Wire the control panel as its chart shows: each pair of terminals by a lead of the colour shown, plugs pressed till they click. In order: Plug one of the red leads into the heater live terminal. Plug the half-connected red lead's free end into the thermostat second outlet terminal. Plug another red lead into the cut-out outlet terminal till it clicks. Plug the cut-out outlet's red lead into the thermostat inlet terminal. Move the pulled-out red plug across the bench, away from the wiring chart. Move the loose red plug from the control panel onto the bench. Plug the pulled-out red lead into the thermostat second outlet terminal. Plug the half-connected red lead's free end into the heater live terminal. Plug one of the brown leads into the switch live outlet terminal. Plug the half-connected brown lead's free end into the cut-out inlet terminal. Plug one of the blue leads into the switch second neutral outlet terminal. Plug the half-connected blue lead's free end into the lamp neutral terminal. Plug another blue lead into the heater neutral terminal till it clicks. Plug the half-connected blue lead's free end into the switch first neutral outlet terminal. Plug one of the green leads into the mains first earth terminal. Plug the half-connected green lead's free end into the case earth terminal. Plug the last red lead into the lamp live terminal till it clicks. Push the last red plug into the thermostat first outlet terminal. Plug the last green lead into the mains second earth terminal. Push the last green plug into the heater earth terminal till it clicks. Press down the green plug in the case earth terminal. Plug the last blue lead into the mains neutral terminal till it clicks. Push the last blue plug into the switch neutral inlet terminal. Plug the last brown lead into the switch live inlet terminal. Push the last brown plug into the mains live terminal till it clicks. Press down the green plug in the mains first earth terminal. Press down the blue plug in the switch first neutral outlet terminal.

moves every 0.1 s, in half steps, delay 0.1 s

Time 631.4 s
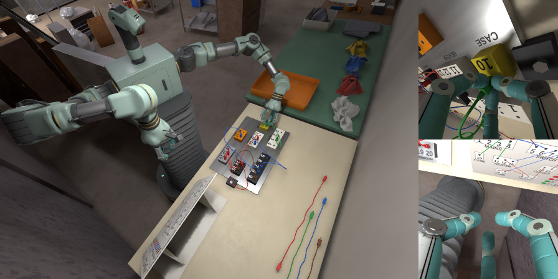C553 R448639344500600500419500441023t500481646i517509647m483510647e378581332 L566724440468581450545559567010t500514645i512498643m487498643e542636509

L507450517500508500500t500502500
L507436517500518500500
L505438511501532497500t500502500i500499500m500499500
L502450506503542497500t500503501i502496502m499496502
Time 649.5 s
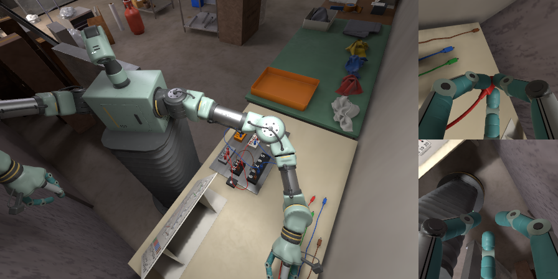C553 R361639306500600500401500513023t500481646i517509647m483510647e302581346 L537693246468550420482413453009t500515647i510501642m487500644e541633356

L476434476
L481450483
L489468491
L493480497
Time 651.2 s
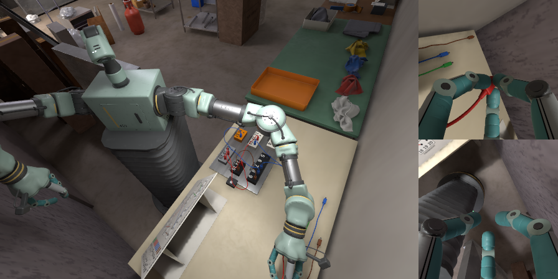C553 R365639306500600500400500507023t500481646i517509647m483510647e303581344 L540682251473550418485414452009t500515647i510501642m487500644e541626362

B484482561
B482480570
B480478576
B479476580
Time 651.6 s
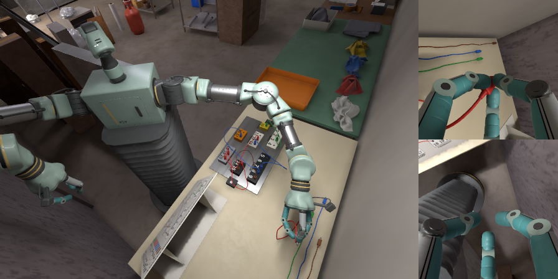C553 R380639309500600500401500487023t500481646i517509647m483510647e312581332 L562682292490550414495413450009t500515647i510501642m487500644e540626403

B479476582
B479476582
B479476581
B480477577
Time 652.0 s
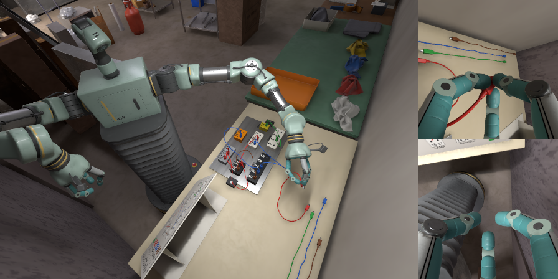C553 R393639315500600500406500467023t500481646i517509647m483510647e321581324 L575682335508550414505413450009t500515647i510501642m487500644e532626433

B481479571
B483482564
B486484555
B489487544
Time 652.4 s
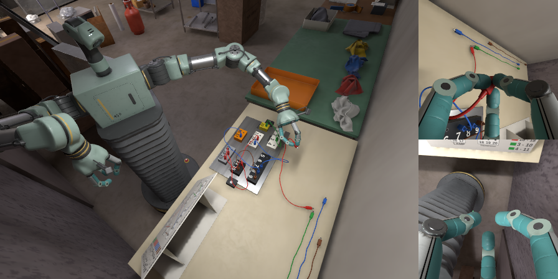C553 R404639323500600500414500449023t500481646i517509647m483510647e332581317 L579681378525550417515413452009t500515647i510501642m487500644e517626467

B491491533
B494495521
hold
hold
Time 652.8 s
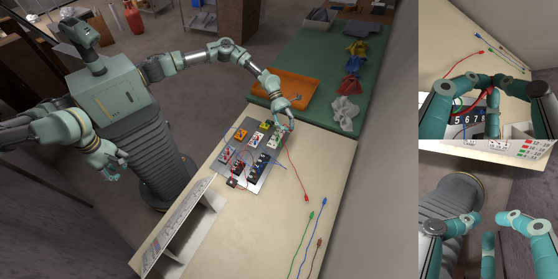C553 R409639326500600500419500442023t500481646i517509647m483510647e339581315 L579681397532550419519413454009t500515647i510501642m487500644e507626483

hold
hold
hold
hold
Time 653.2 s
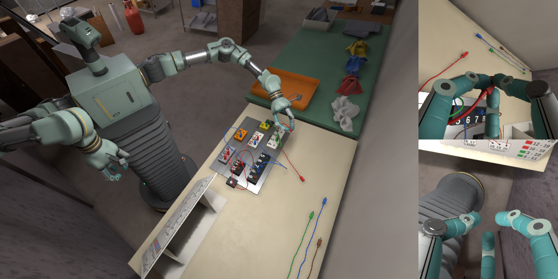C553 R409639326500600500419500442023t500481646i517509647m483510647e339581315 L579682396532550419519413454009t500515647i510501642m487500644e507626483

hold
hold
hold
L494496502
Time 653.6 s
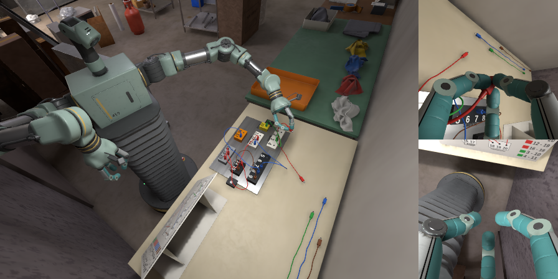C553 R409639326500600500419500442023t500481646i517509647m483510647e339581315 L579682396532550419519413454009t500515647i510501642m487500644e507626483

L482500510503500501500
L467502518507502501500
L451506527518508507500e493492525
L444506532531510511500e491482521
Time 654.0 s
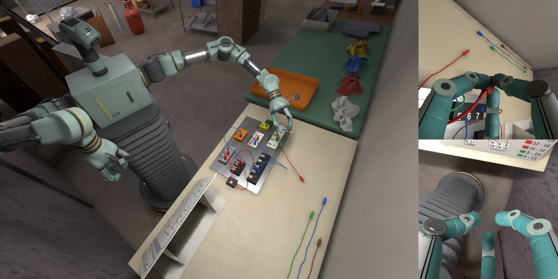C553 R409639326500600500419500442023t500481646i517509647m483510647e339581315 L575683398530553421519415451009t500515647i510501642m487500644e506625487

L441510536541512515500e495480513
L442510537546510515500e495476509
L442512537549510514500e497480503
L441512536549508514500e502484495
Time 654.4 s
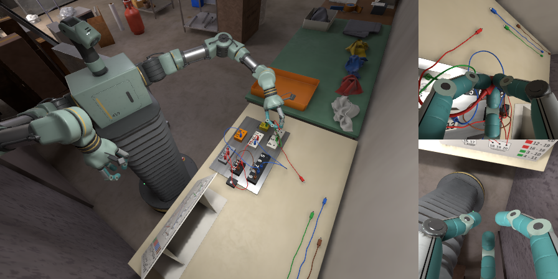C553 R409639326500600500419500442023t500481646i517509647m483510647e339581315 L566685404520571433522430432009t500515647i510501642m487500644e504622490

L441512536551508513500e504490490
L442510537551506513500e506492484
L442510537551506513500e509494479
L441510536551506513500e509492475
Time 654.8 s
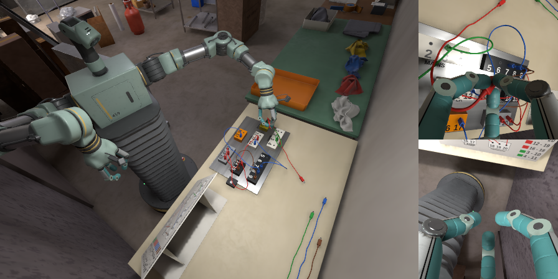C553 R409639326500600500419500442023t500481646i517509647m483510647e339581315 L558688409513586451523450417009t500515647i510501642m487500644e504622490

L441512536551504513500e511492469
L440512534550504511500e512496467
L439514535550504511500e514498461
L440516534550504511500e514498457
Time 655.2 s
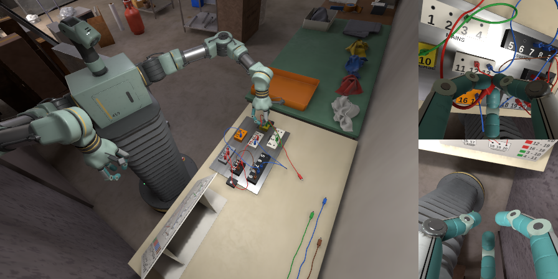C553 R409639326500600500419500442023t500481646i517509647m483510647e339581315 L549691415506597476523475406009t500515647i510501642m487500644e505621487

L440520534550504511500e516496450
L442524533550502511500
L443528530550502511500e517496437
L445532530552502511500e516498430
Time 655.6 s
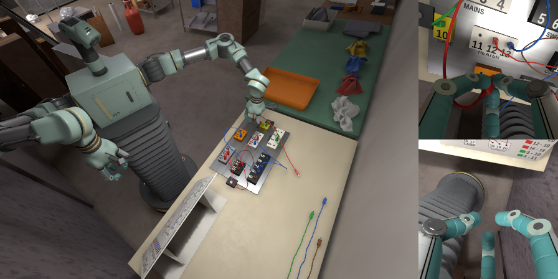C553 R409639326500600500419500442023t500481646i517509647m483510647e339581315 L539695422499600506522507403009t500515647i510501642m487500644e508620480

L450538525552502511500e517504421
L455546523552502511500e517512411
L466556517550502511500e515526402
L476566510548502510500
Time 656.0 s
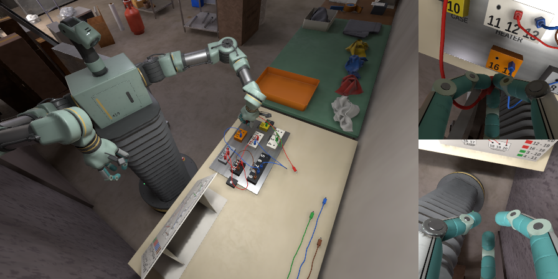C553 R409639326500600500419500442023t500481646i517509647m483510647e339581315 L532702427493594534520535408009t500515647i510501642m487500644e510621468

L484572504538502508500
L490574502526502504500
L494566502514500503500
L494552502
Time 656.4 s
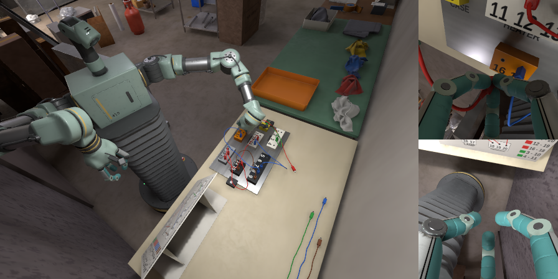C553 R409639326500600500419500442023t500481646i517509647m483510647e339580315 L531714428490586550517551416009t500515647i510501642m487500644e511628455

L496530502
hold
hold
L497498499
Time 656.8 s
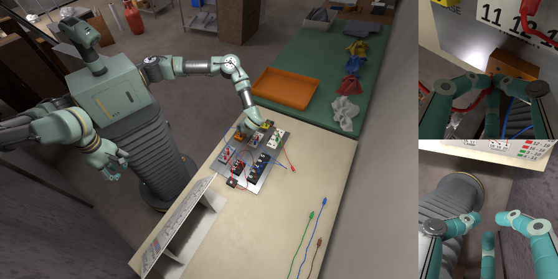C553 R409639326500600500419500442023t500481646i517509647m483510647e339580315 L530718428490586551518552416009t500515647i510501642m487500644e511631453

hold
hold
hold
hold
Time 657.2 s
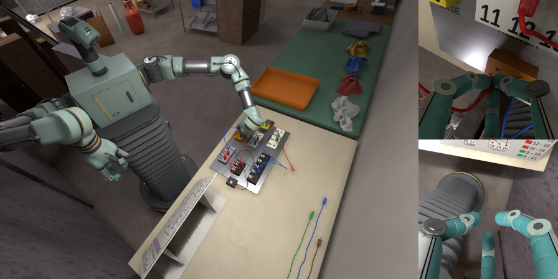C553 R409639326500600500419500442023t500481646i517509647m483510647e339580315 L531718427490586551518552416009t500515647i510501642m487500644e511631453

hold
hold
hold
hold
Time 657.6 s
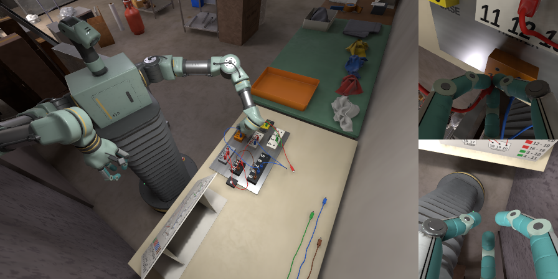C553 R409639326500600500419500442023t500481646i517509647m483510647e339580315 L531718428490586551518552416009t500515647i510501642m487500644e511631453

hold
hold
hold
hold
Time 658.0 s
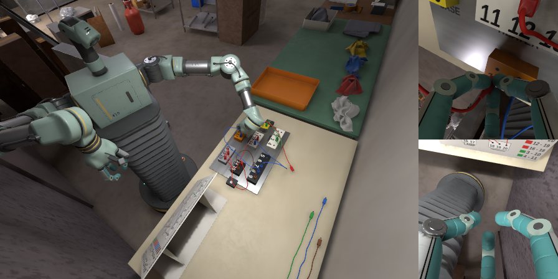C553 R409639326500600500419500442023t500481646i517509647m483510647e339580315 L531718428490586551518552416009t500515647i510501642m487500644e511631453

hold
hold
hold
hold
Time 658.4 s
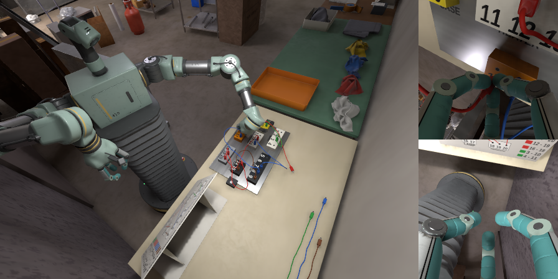C553 R409639326500600500419500442023t500481646i517509647m483510647e339580315 L531718428490586551518552416009t500515647i510501642m487500644e511631453

hold
hold
hold
hold
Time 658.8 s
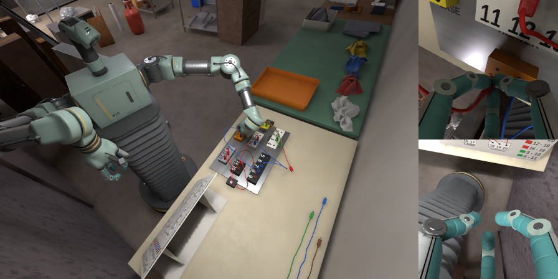C553 R409639326500600500419500442023t500481646i517509647m483510647e339580315 L531718428490586551518552416009t500515647i510501642m487500644e511631453

hold
hold
hold
hold
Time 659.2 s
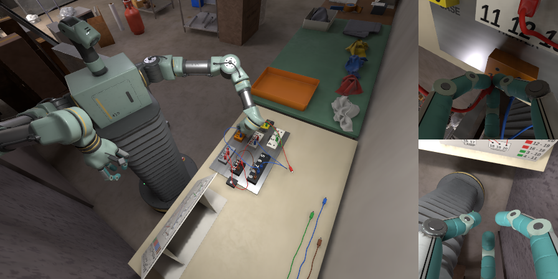C553 R409639326500600500419500442023t500481646i517509647m483510647e339580315 L531718428490586551518552416009t500515647i510501642m487500644e511631453

hold
L496500502502500499500
L499506503504500500500
L499508503506500500500
L499510503507500501500
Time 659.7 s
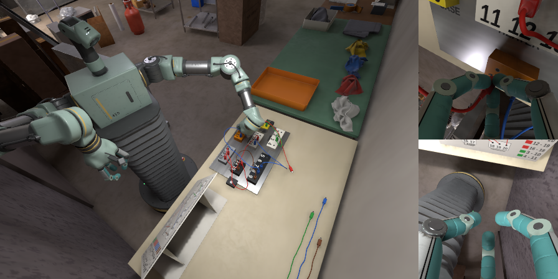C553 R409639326500600500419500442023t500481646i517509647m483510647e339580315 L531719428490585552518553417009t500515647i510501642m487500644e511632452

hold
L496504502
L496502502
L496504502
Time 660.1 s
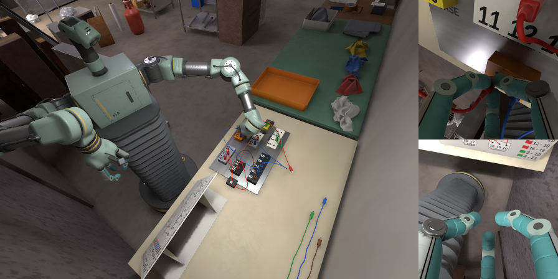C553 R409639326500600500419500442023t500481646i517509647m483510647e339580315 L531721428489583554517555418009t500515647i510501642m487500644e511632450

L497506499
L497506499
L496508500
L496510502
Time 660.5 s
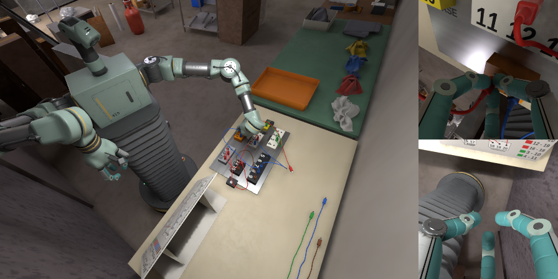C553 R409639326500600500419500442023t500481646i517509647m483510647e339580315 L531722428489584554517555418009t500515647i510500642m487500644e511633449

hold
hold
hold
hold
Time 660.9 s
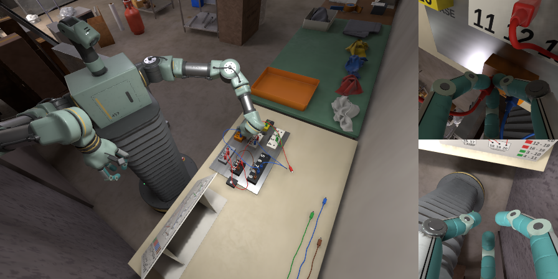C553 R409639326500600500419500442023t500481646i517509647m483510647e339580315 L531723428489584554517555418009t500515647i510500642m487500644e511634449

L496506506
L496508506
L496510506
L497512508
hold
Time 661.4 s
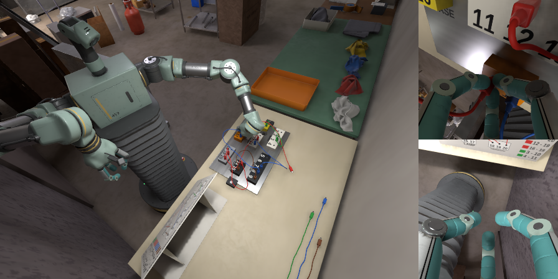C553 R409639326500600500419500442023t500481646i517509647m483510647e339580315 L531723428489584554517555418009t500515647i510499642m487500643e511634449

L497512508
hold
hold
hold
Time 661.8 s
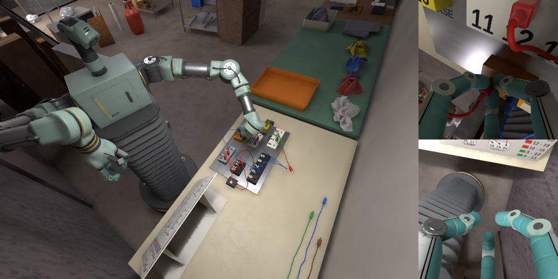C553 R409639326500600500419500442023t500481646i517509647m483510647e339580315 L531723428489584554517555418009t500515647i510499642m488499643e511635449

L497504508t500507500i510490506m491491504
L497498508499500498500t500508500i512488507m490489505
L497492508486500497500t500509500i513486506m490488505
L497482508472500495500t500509502i505494502m496494502
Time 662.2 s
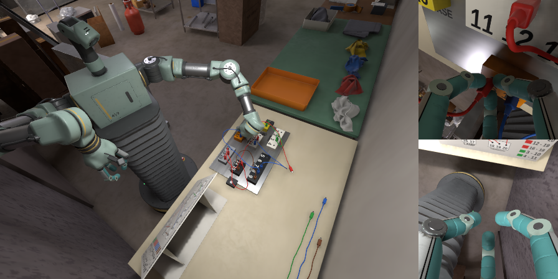C553 R409639326500600500419500442023t500481646i517509647m483510647e339581315 L531724428489584554517555418018t500516645i516492646m483493646e511635449

L496476506458500492500t500509502i499500499m501499499
L496472506452500490500t500506502i497503499m503502499
L493470505450500491500t500499501i497503499
L494470502450500491500t500496500
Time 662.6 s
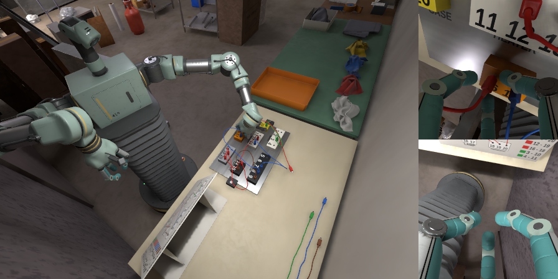C553 R409639326500600500419500442023t500481646i517509647m483510647e339580315 L531722428492592538519539410032t500526647i520488647m480488647e511632463

L494472502450500491500
L495474504453500492500t500497500
L497480503465500493500i500500499
Lt500499500
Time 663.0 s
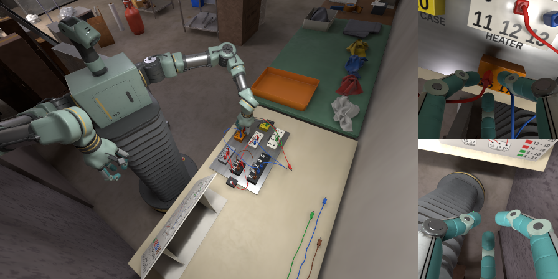C553 R409639326500600500419500442023t500481646i517509647m483510647e339580315 L530718428498599512520513403027t500522647i518489647m482489647e508631481

hold
hold
hold
Li500500501
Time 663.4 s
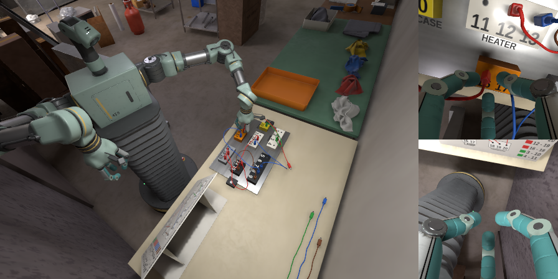C553 R409639326500600500419500442023t500481646i517509647m483510647e339581314 L531717428499600503520503402026t500521647i518490646m482489647e506631486

hold
hold
L495498504
hold
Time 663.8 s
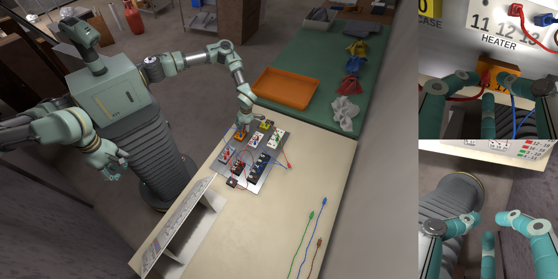C553 R409639326500600500419500442023t500481646i517509647m483510647e339580315 L531717428499600503520503402026t500521647i518490647m482489647e506631487

hold
hold
L498496501
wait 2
L500498504t500494500i495503500m505503500
L499500507
L499500507t500494500i495503500m505503500
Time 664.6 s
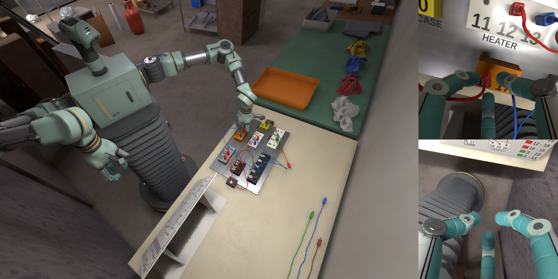C553 R409639326500600500419500442023t500481646i517509647m483510647e339580315 L531717428499600503520503402024t500520647i517490647m482490647e506631487

Lt500495500i495503500m505503500
Lt500496499i495503498m505503498
Lt500488494i485509491m514508491
L496498500t500496498i495503497m505503497
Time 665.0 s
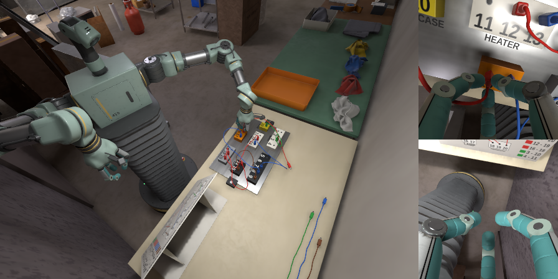C553 R409639326500600500419500442023t500481646i517509647m483510647e339580315 L531717429499600503520503402009t500512647i511494647m489493647e506631487

L495498498t500493497i490505495m510506495
Lt500490495i486508492m514508492
L495498498
L496500500t500491495i488507492m512507492
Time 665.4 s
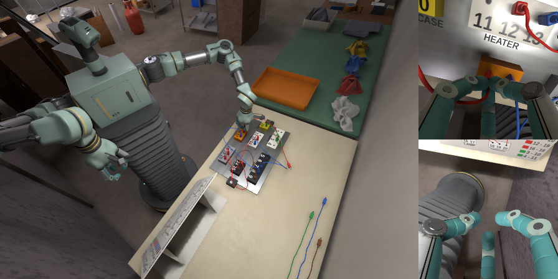C553 R409639326500600500419500442023t500481646i517509647m483510647e339581314 L530717429499600503520503402001t500509645i507496645m492496645e506631487

Lt500492496i490505494m510505494
Lt500494497i491504495m509504495
Li492504496m508504496
Lt500495497i493504496m507504496
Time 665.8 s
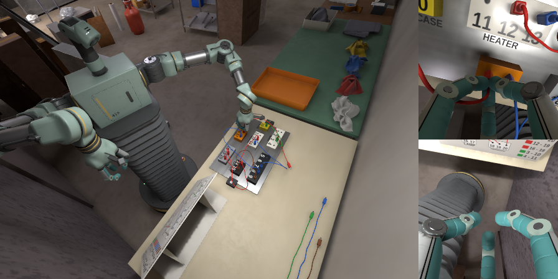C553 R409639326500600500419500442023t500481646i517509647m483510647e339581314 L530717429499600503520503402001t500509645i507496645m492496645e506631487

Lt500495498m507503497
Lt500496498i494503497m506503497
L498500505
L498502505
L498506505i495502497
L497510503m505502497
L497516503m505502498
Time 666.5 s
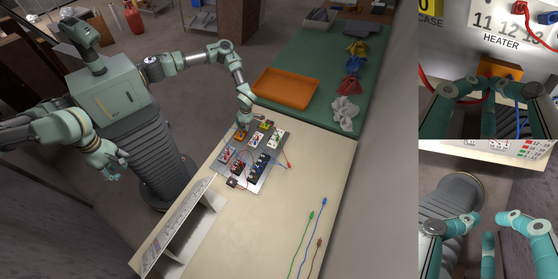C553 R409639326500600500419500442023t500481646i517509647m483510647e339580314 L530718429499600503520503402002t500509645i507496645m492496645e506631487

L497522503i494503497m506503497
L497528503t500494498i491505496m509505496
L497528503t500493497i490506495m510506495
Lt500492496i490506494
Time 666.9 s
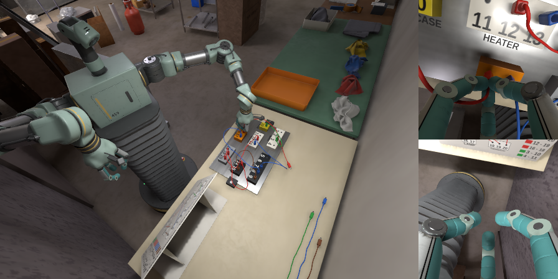C553 R409639326500600500419500442023t500481646i517509647m483510647e339581314 L530719429499600503520503402001t500509645i507496645m492495645e506631487

L497516503t500493496i490505495
L497510503t500494497i491505496m509505496
L498502505
L497498503t500493497i490506495m510506495
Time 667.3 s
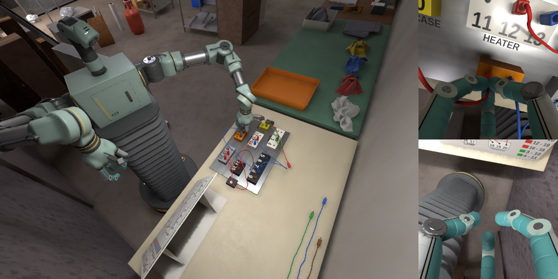C553 R409639326500600500419500442023t500481646i517509647m483510647e339581314 L530719429500600503520503402001t500508645i507496644m492495644e506632486

L497496503
hold
Lt500494497i492504496m509505496
Lt500495497i493504496m507504496
